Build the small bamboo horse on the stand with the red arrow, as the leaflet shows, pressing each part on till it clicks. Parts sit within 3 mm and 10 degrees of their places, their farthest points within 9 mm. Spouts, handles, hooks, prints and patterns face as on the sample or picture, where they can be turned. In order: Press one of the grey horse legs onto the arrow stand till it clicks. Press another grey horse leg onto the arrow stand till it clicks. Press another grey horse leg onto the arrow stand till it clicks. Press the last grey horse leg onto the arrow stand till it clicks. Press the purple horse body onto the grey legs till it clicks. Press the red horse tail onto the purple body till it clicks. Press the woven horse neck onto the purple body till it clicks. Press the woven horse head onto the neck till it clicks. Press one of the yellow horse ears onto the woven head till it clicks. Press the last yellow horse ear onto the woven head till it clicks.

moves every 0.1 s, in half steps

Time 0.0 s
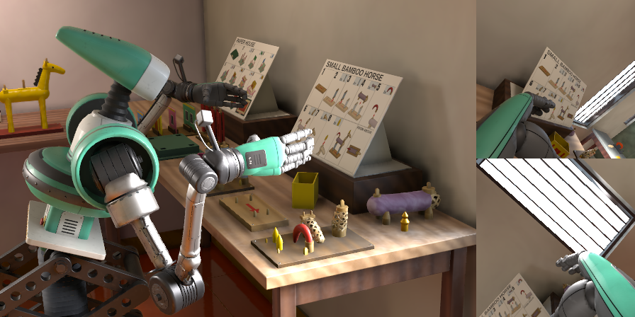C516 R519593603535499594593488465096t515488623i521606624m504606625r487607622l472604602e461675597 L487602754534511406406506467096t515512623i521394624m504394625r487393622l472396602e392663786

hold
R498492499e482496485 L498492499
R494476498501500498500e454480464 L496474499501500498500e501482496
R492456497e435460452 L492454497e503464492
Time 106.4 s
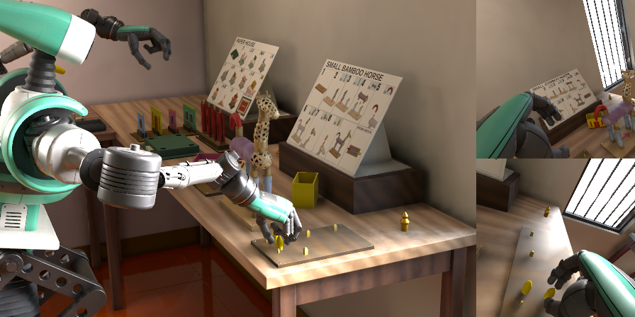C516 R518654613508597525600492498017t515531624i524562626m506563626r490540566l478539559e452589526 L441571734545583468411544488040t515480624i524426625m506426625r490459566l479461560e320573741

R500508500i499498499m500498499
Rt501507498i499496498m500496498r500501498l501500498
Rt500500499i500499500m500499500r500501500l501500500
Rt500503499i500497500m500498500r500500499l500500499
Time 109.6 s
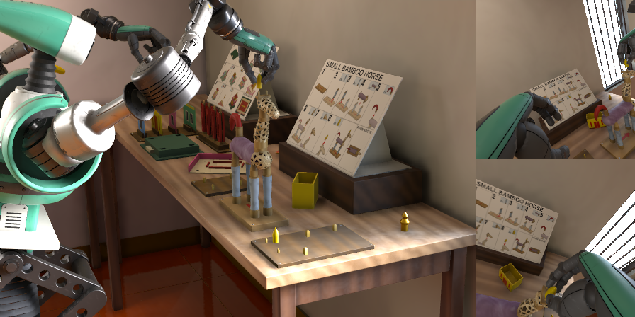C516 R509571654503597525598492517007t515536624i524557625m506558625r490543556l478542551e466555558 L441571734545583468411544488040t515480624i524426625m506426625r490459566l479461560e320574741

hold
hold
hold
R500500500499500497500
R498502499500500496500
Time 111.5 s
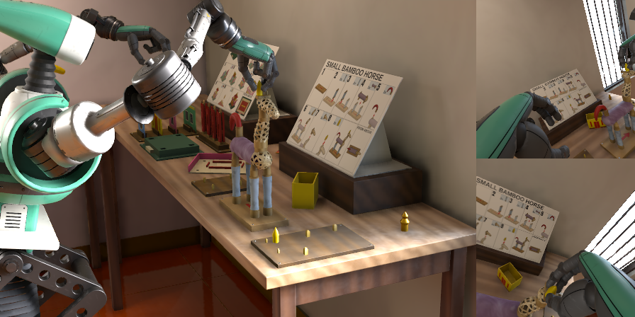C516 R509575654506597524598490517006t516537624i524557626m506557625r490543556l478542551e467556557 L441571734545583468411544488040t515480624i524426625m506426625r490459566l479461560e320574741

R504524501497500503500t502518493
R504524501m500492497
Ri498490496
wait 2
R502514501
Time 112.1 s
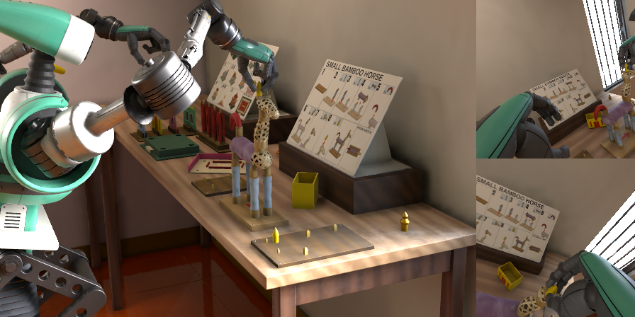C516 R509576654506597524598490517006t515536624i524557625m506557625r490543556l478542551e467557557 L441571734545583468411544488040t515480624i524426625m506426625r490459566l479461560e320574741

R502508501499500502500e496494499
R500502500
R500496500500500500500t501513496i499493498m500493498
R500498500t500504499i500498499m500498499
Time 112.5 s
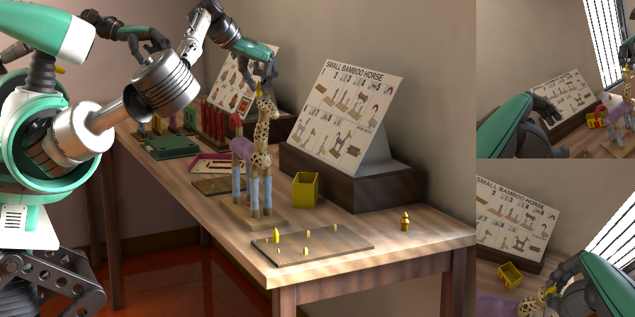C516 R509575654505597524598490517006t515536624i524557626m506557625r490543556l478542551e466556557 L441571734545583468411544488040t515480624i524426625m506426625r490459566l479461560e320574741

Rt500499500i500501500m500500499
Rm500501500
Rt500499500i499502500m500502500
R502490501t500498500i500503500m500503500
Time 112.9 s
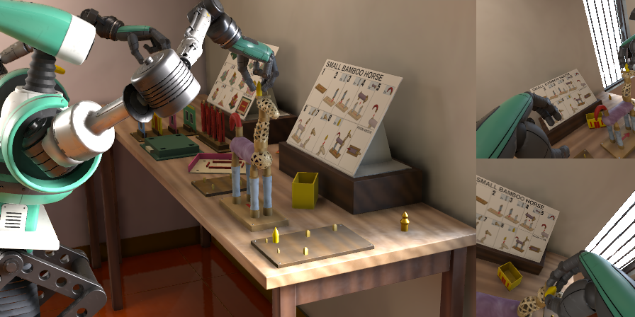C516 R508575654506597524598490517010t515534624i524559626m506559625r490543556l478542551e466556557 L441571734545583468411544488040t515480624i524426625m506426625r490459566l479461560e320573741

R502478501t500497500i500504500m500504500
R499454497498498499500m500503500
R496442492498496499500i500502500m500502500r500498502l500499501
R492464476493486495500t500496500i500504500m500504500r500498506l501498505
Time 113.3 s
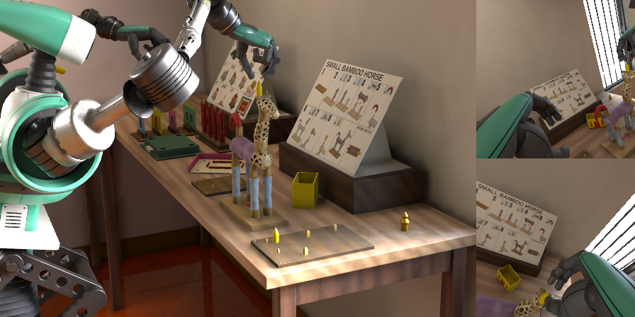C516 R508566653506597523598490519017t515531624i524563626m506563625r490541557l478541551e466554559 L441571734545583468411544488040t515480624i524426625m506426625r490459566l479461560e320573741

R489506460488478493500r500500505l500499504
R488552446484472492500r500500503l501498504
R487578444484472492500r500500502l501498503e487546431
R484594445484470492500r500500502l501499503e481548429
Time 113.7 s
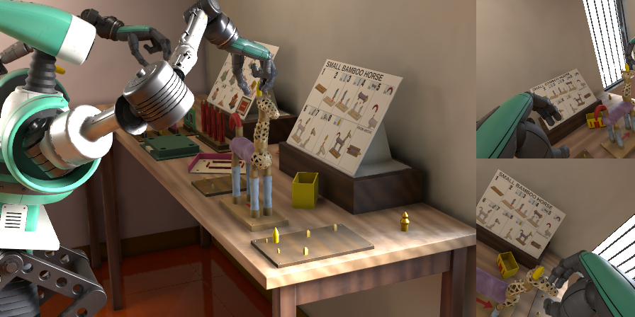C516 R506577643508599514592487538023t515528624i524566626m506566625r490541562l479538557e464559549 L441571734545583468411544488040t515480624i524426625m506426625r490459566l479461560e320574741

R483596447484470492500r500500502
R483594447483470494500r500500502
R484596445483470494500r500500502l500500502
R485596443483470494500r500500502
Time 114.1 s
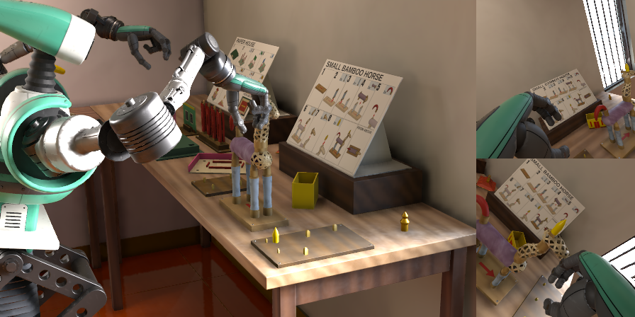C516 R503596632512599505581488557023t515528624i524566626m506566625r490541565l479539559e459570536 L441571734545583468411544488040t515480624i524426625m506426625r490459566l479461560e320573741

R486596446484470492500
R493590450484470492500r500499501
R508580460484470492500
R541558481485470490500
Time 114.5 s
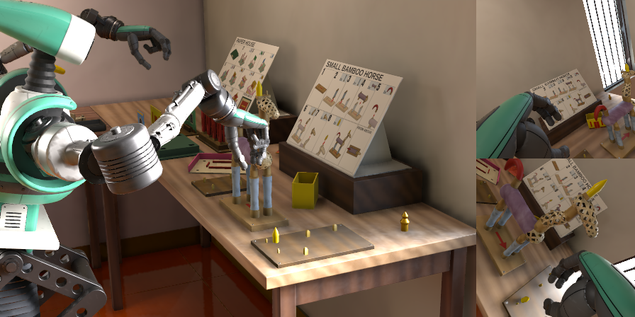C516 R503613622518598497567491574023t515528624i524566626m506566625r490540566l479539560e452581526 L441571734545583468411544488040t515480624i524426625m506426625r490459566l479461560e320573741

R568542502487472489500
R569552511491478490500e525498518
R552578511494484493500e518504515
R526598505498492495500e510514508
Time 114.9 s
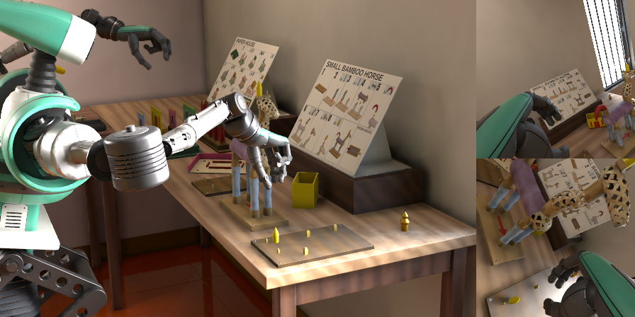C516 R515626624524597494555492583023t515528624i524566626m506566625r490540566l479539560e455582529 L441571734545583468411544488040t515480624i524426625m506426625r490459566l479461560e320573741

R508606501
R500598500
R500584500
R499558502
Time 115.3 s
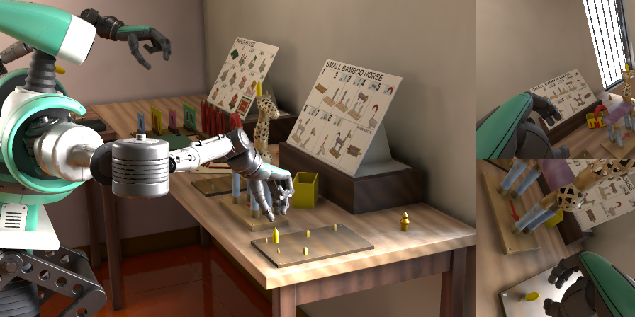C516 R516642624525597494554491583023t515528624i524566626m506566625r490540566l479539560e457586530 L441571734545583468411544488040t515480624i524426625m506426625r490459566l479461560e320573741

R498538499
hold
R500504500
hold
hold
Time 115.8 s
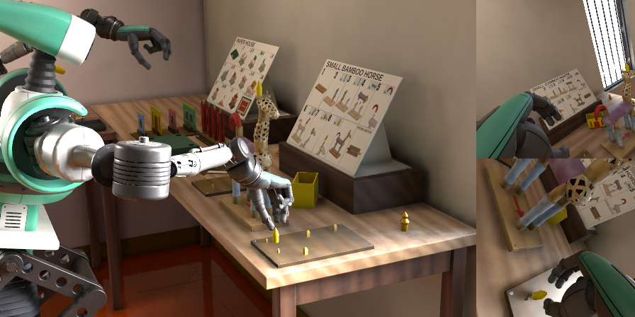C516 R516647624525597494555491583023t515528624i524566626m506566625r490540566l479539560e457587530 L441571734545583468411544488040t515480624i524426625m506426625r490459566l479461560e320573741

hold
R500506500
R498512499
R498524499
R498532499t500502500i500496500m500497500
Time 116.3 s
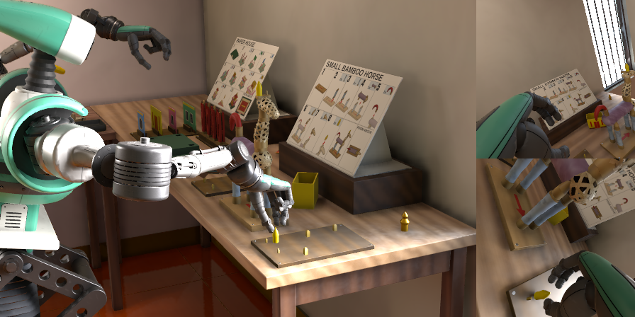C516 R516650624525597494555491583023t515528624i524566626m506566625r490540566l479539560e457588530 L441571734545583468411544488040t515480624i524426625m506426625r490459566l479461560e320573741

R501530498t500504500i500495500m500495500
R500520500t500504500
R500510500t500501500m500499500
Rt500505499i499496499m500497499r500500499l500501499
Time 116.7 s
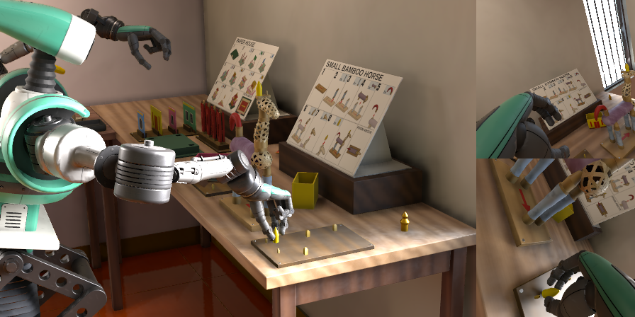C516 R516654624525597494555491583015t515531624i524561626m506561625r490540566l479539560e458589531 L441571734545583468411544488040t515480624i524426625m506426625r490459566l479461560e320573741

Rt500499500i500499500m500499500r499500500l500501500
Rt500503499i500498499m500498499r500500499l500500499
Rt500507498i499496499m500496499r500500497l500500497
R500498500t501510497i499495498m500495498l501500497
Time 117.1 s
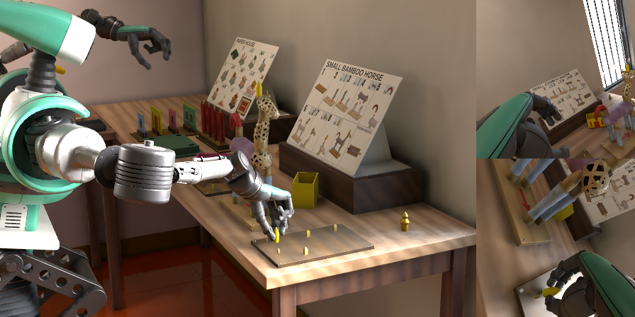C516 R516655624525597494555491583010t515534623i524559625m506559624r490540564l478539558e458589531 L441571734545583468411544488040t515480624i524426625m506426625r490459566l479461560e320573741

R500488500t501506498i499496499m500497499r500500497
R500474500t501506499r500500497l501501498
R500450500m500497499l501501498e495482496
R498428499i499496499r500500497l500500498
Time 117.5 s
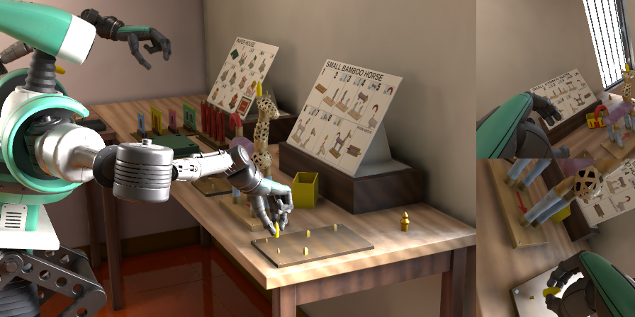C516 R516650624525597494555491583008t515535623i523558625m506558624r490540561l479540555e457588530 L441571734545583468411544488040t515480624i524426625m506426625r490459566l479461560e320573741

R500404500t501507498i499495499m500496499r500501497l500500498
R500392500t500508498l500500498
R499384502t500509497i500494498r500501498l500501498
R499384502m500496498r500501498l500501498
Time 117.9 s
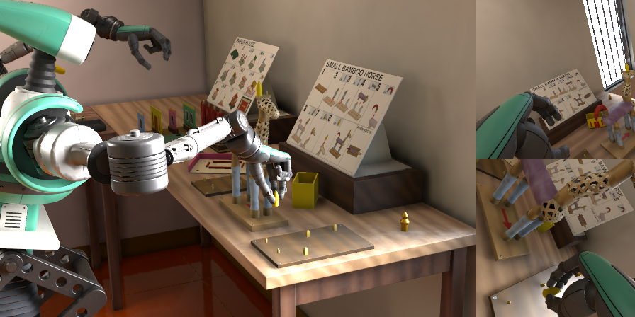C516 R516630624525597494555491583008t515535624i523558625m506558625r490541558l479540553e456583529 L441571734545583468411544488040t515480624i524426625m506426625r490459566l479461560e320573741

R500382500m500495498
R500384500e504466512
R500384504499498502500t501510497r499502499l500501499e507460515
R501384509497494501500e510458519
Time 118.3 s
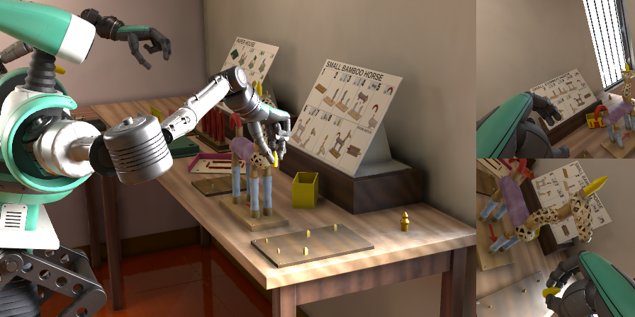C516 R516606624525597494554491584007t515535624i524557625m507558625r490542556l478541551e456577531 L441571734545583468411544488040t515480624i524426625m506426625r490459566l479461560e320573741

R499388521498488499500e519462530
R496390533500478500500e522460538
R496402545500470500500e524458545
R496414552500464500500
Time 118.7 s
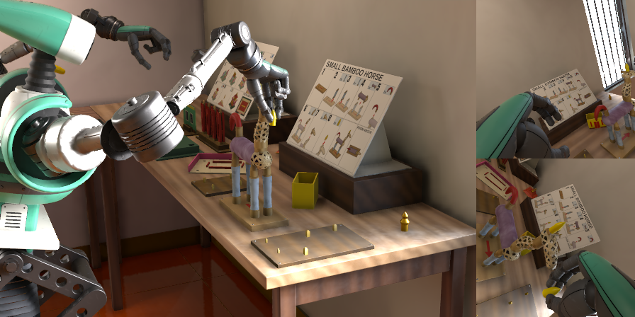C516 R515585630525597497542492590007t515535624i524557625m507558625r490543556l478542551e460569538 L441571734545583468411544488040t515480624i524426625m506426625r490459566l479461560e320573741

R496430556500462500500
R496440558500460500500
R496450558500460500500
R496454558500460500500
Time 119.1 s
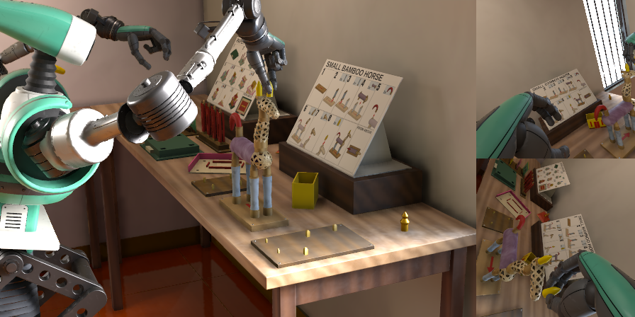C516 R514572642525597504516492598007t515535624i524557625m507558625r490543556l478542551e466563549 L441571734545583468411544488040t515480624i524426625m506426625r490459566l479461560e320574741

R497458559500460500500t502510497m499495498
R497464559502462501500
R496488552502466501500e517490553
R495516541500472500500
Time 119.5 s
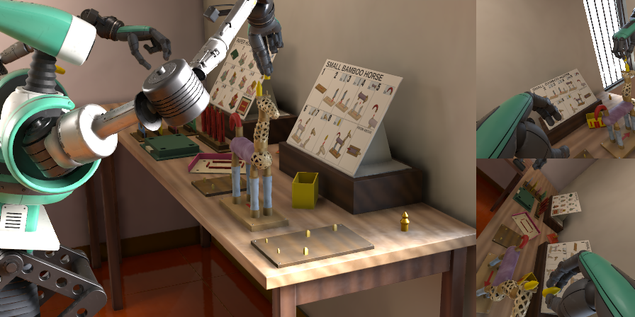C516 R513566654523597510490492599007t516535624i524557625m506557625r490543556l478542551e470560562 L441571734545583468411544488040t515480624i524426625m506426625r490459566l479461560e320574741

R498530523500482500500
R501528509
R502516501
hold
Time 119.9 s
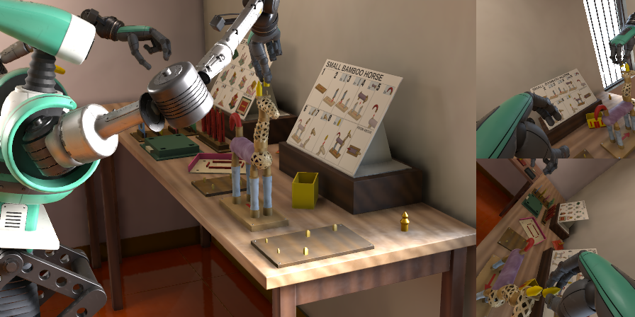C516 R513571657522597512482492598007t516535624i524557625m506557625r490543556l478542551e472562564 L441571734545583468411544488040t515480624i524426625m506426625r490459566l479461560e320573741

hold
hold
R499500497503500499500
R500500496505500498500
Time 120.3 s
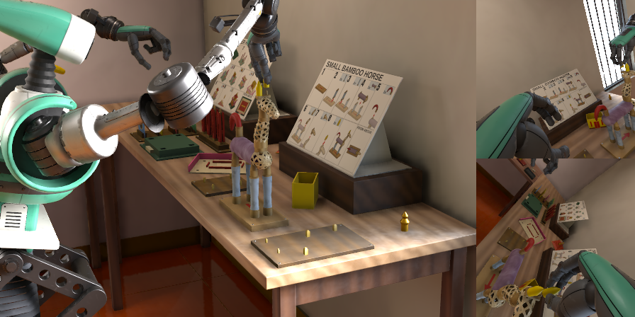C516 R513571657522597513482491598007t516535624i524557625m506557625r490543556l478542551e472563563 L441571734545583468411544488040t515480624i524426625m506426625r490459566l479461560e320573741

R498502495507500498500
R498500495509500499500
R499500497
R501500498
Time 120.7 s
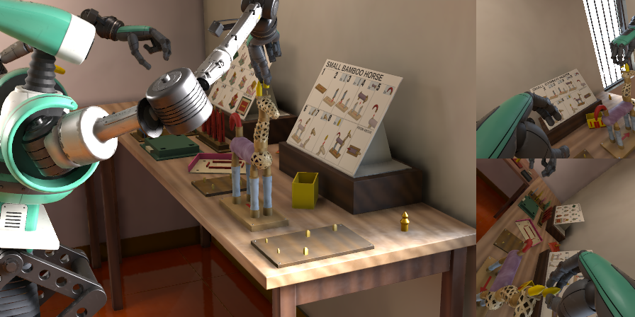C516 R513571656523596517482487598007t516535624i524557625m506557625r490543556l478542551e472564560 L441571734545583468411544488040t515480624i524426625m506426625r490459566l479461560e320573741

R500504500
R500508500
R500512500
R500514500
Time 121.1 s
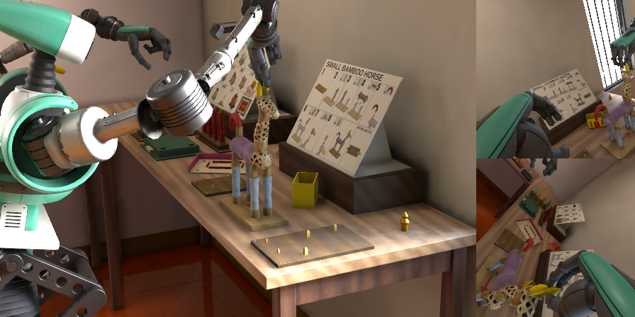C516 R513573656523596517482487597007t516535624i524557625m506557625r490543556l478542551e472565560 L441571734545583468411544488040t515480624i524426625m506426625r490459566l479461560e320573741

R500514500
R500510500
R498506499
hold
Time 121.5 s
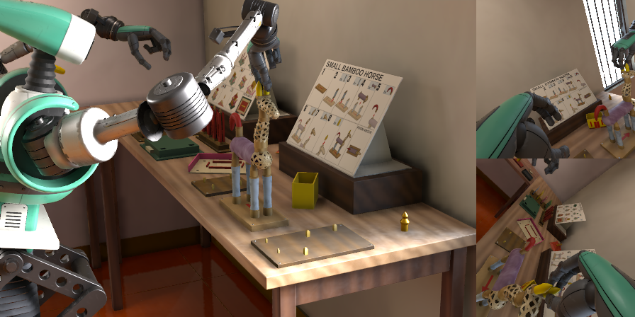C516 R513575656523596517482487597007t516535624i524557625m506557625r490543556l478542551e472566559 L441571734545583468411544488040t515480624i524426625m506426625r490459566l479461560e320573741

hold
hold
R503506499t502515495i498493498m500493497
R503514499t502516494i498492497
R504520500497500501500t502516494i498491497m500492496
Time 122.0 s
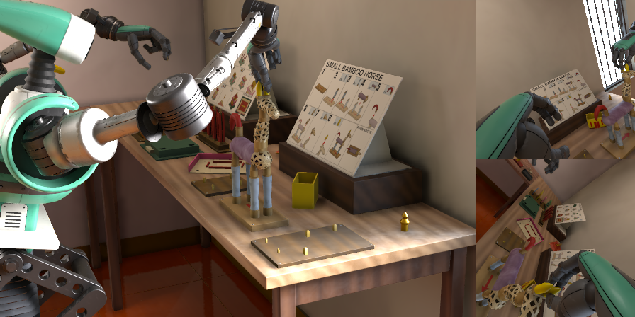C516 R513575656524596518482486597006t516536623i524557625m506557625r490543556l478542551e472567558 L441571734545583468411544488040t515480624i524426625m506426625r490459566l479461560e320573741

R504526500
R506526502
hold
Rt502515495i498492497m499492497
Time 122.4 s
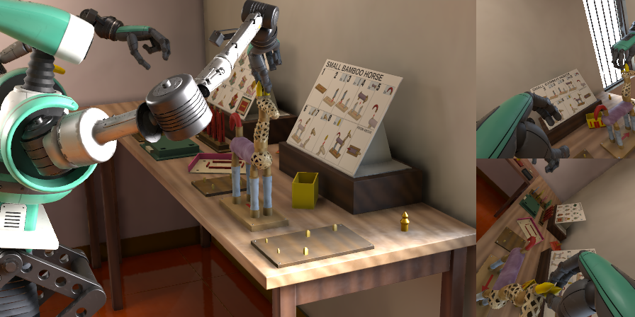C516 R513576656524596518482486597006t515536623i524556625m506557624r490543556l478542551e472567559 L441571734545583468411544488040t515480624i524426625m506426625r490459566l479461560e320573741

hold
hold
R504516500
R502508501497500501500
R502502501500500500500
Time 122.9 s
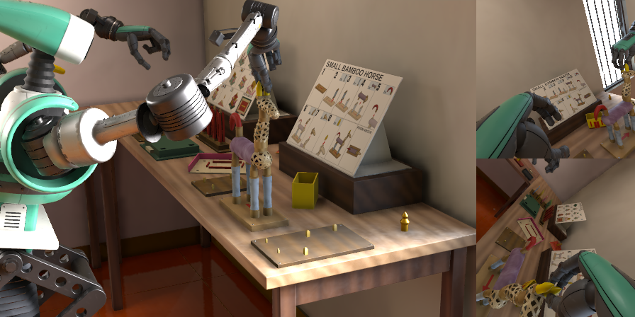C516 R513576656523596517482487598006t515536623i524556625m505557624r490543556l478542551e472567559 L441571734545583468411544488040t515480624i524426625m506426625r490459566l479461560e320573741

R502498501t501512496i499494498m500494498e495492496
R501498498t500504498i500498499m500498499e496490499
R500500500t499500500i500501500m500501500e498496499
Rt500499500m500502500
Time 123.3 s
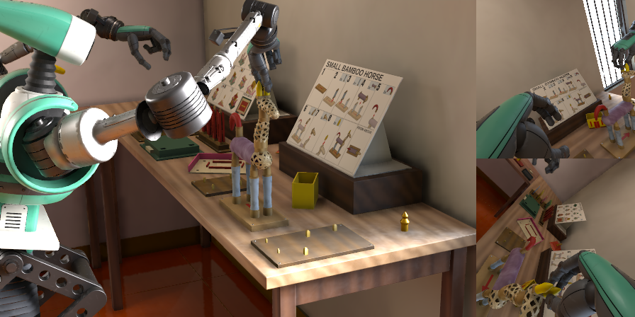C516 R513575656523596517482487598008t515535623i524557625m505558625r490543556l478542551e471566558 L441571734545583468411544488040t515480624i524426625m506426625r490459566l479461560e320574741

R500498500t500499500i500502500m500502500
R501490498t500499500i500502500m500502500
R501478498t500499500
R498460493502504501500t500492500i500509500m500508500r500499502l500499501
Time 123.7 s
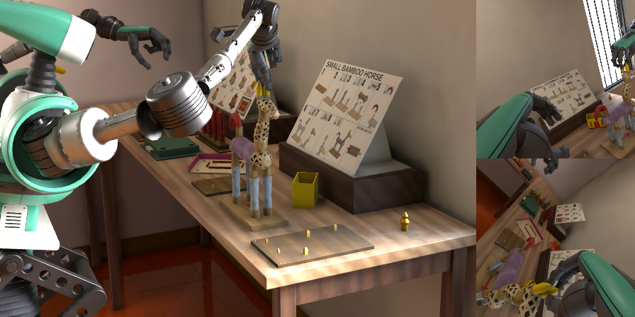C516 R513573656523596517482486598012t515533623i524560625m505560625r490543556l478542551e471565559 L441571734545583468411544488040t515480624i524426625m506426625r490459566l479461560e320574741

R497452484506510502500t500486500i500514500m500513500r500498506l501498505
R498466465511520506500t500488501m501512501r500499504l500498504
R498492448514528509500r501497504l501498506
R500510438517532511500r501498504
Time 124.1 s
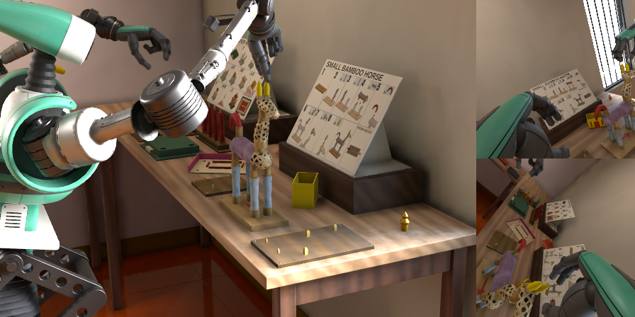C516 R513567652522595520492482598037t515521624i524573625m506573625r490541560l478540555e469565553 L441571734545583468411544488040t515480624i524426625m506426625r490459566l479461560e320573741

R500514438517532511500t500499500m500501500l501500504e463526420
R497516439517532511500r500500502l500500502
R496516443517532511500r499500502l500500501
R496516443517532511500
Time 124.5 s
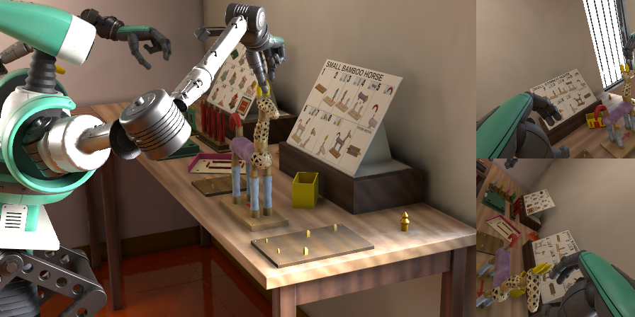C516 R512570638521594528518469593040t515520624i524574625m506574625r490539565l478539559e462571538 L441571734545583468411544488040t515480624i524426625m506426625r490459566l479461560e320574741

R496516441517532511500r500501501
R497516439517532511500r500501501
R497516439517532511500
R496516441517534513500
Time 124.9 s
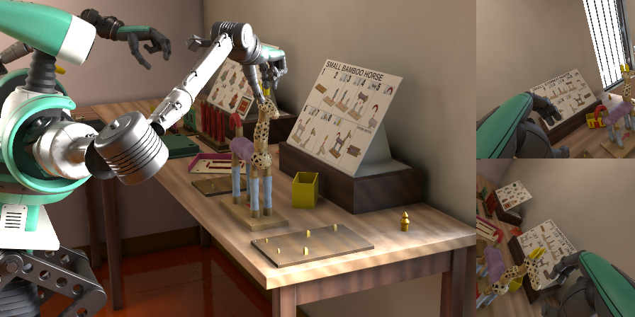C516 R512574627521592534541460582040t515520624i524574625m506574625r490540566l478539559e452578527 L441571734545583468411544488040t515480624i524426625m506426625r490459566l479461560e320574741

R496514441517534513500
R496514441515532510500
R496516441515532510500
R496516441515532510500
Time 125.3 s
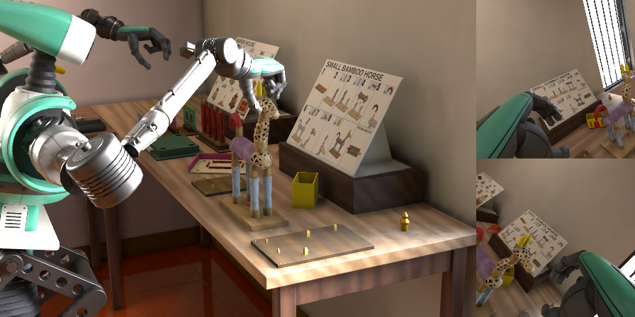C516 R511577615522589540561455565040t515520624i524574625m506574625r490540566l478539559e442585519 L441571734545583468411544488040t515480624i524426625m506426625r490459566l479461560e320574741

R496516441517532511500
R496514441517532511500
R496516441517532511500
R496516441515532510500e449530483
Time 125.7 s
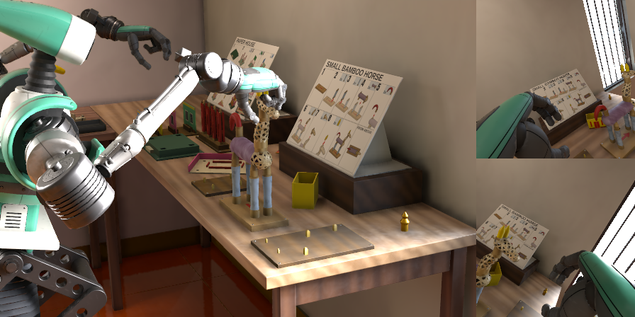C516 R511580604526585546577453544040t515520624i524574625m506574625r490540566l478539559e431591514 L441571734545583468411544488040t515480624i524426625m506426625r490459566l479461560e320574741

R497516445515530510500e453532489
R497512456512524509500e466526494
R498506470508516507500
R499502485503508503500
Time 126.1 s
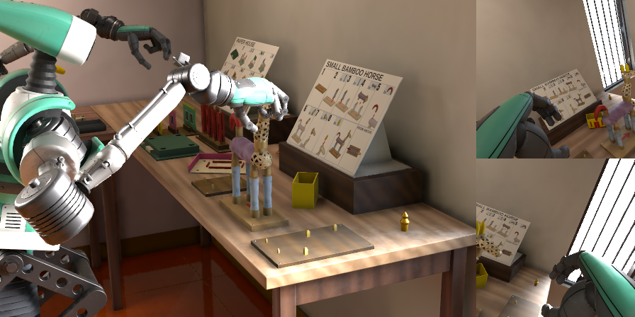C516 R510582595529583548585455526040t515520624i524574625m506574625r490540566l478539559e424596512 L441571734545583468411544488040t515480624i524426625m506426625r490459566l479461560e320574741

hold
hold
hold
hold
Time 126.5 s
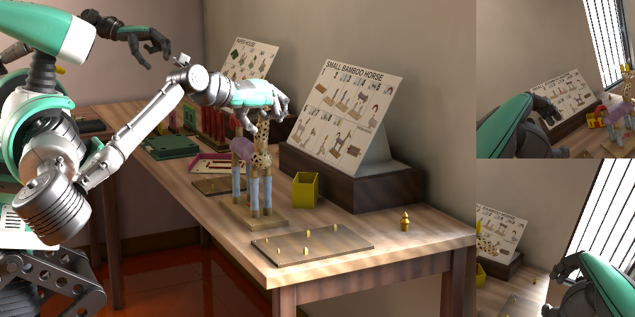C516 R510582594529583548586455525040t515520624i524574625m506574625r490540566l478539559e423596512 L441571734545583468411544488040t515480624i524426625m506426625r490459566l479461560e320574741

hold
hold
hold
hold
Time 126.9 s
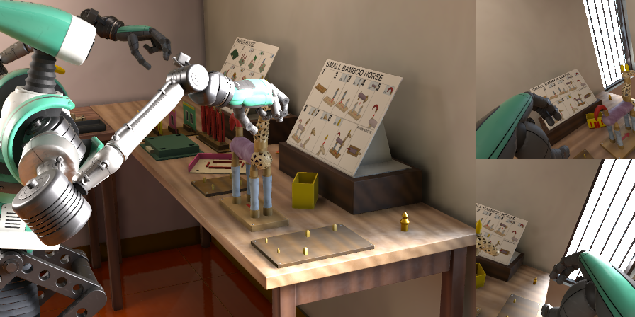C516 R510582594529583548586455525040t515520624i524574625m506574625r490540566l478539559e423596512 L441571734545583468411544488040t515480624i524426625m506426625r490459566l479461560e320574741

hold
hold
hold
hold
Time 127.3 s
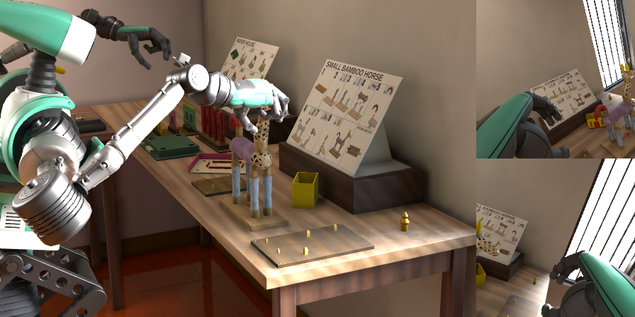C516 R510582594529583548586455525040t515520624i524574625m506574625r490540566l478539559e423596512 L441571734545583468411544488040t515480624i524426625m506426625r490459566l479461560e320574741

done
